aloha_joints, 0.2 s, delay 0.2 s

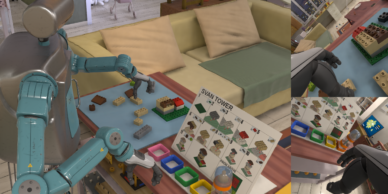R joints -3 60 -1 138 37 -77 42, 385 -321 948, 0 0 -100, 100 0 0, 57, tips 15 10 124, 21 83 125, 4 83 125. L joints 5 46 -8 117 15 -83 59, 436 408 870, 0 0 -100, -81 -59 0, 73, tips 15 -3 124, 22 -91 125, 4 -91 125. Torso joints 338. Base. Camera 308 -1316 1852, 7 86 -50, 100 -8 1
[0.090, 0.805, -0.137, 2.036, 0.259, -1.448, 1.032, 0.76, 0.015, -0.003, 0.124, 0.022, -0.091, 0.125, 0.004, -0.091, 0.125, -0.045, 1.042, -0.019, 2.413, 0.651, -1.351, 0.729, 0.60, 0.015, 0.010, 0.124, 0.021, 0.083, 0.125, 0.004, 0.083, 0.125, 0.338, 0.000, 0.000, 0.000]

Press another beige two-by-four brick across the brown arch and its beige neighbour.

[-0.062, 0.837, -0.046, 2.075, 0.259, -1.401, 1.074, 0.76, 0.015, -0.003, 0.124, 0.022, -0.092, 0.125, 0.004, -0.091, 0.125, -0.044, 1.042, -0.021, 2.413, 0.650, -1.352, 0.729, 0.60, 0.015, 0.010, 0.124, 0.021, 0.083, 0.125, 0.004, 0.083, 0.125, 0.338, 0.000, 0.000, 0.000]
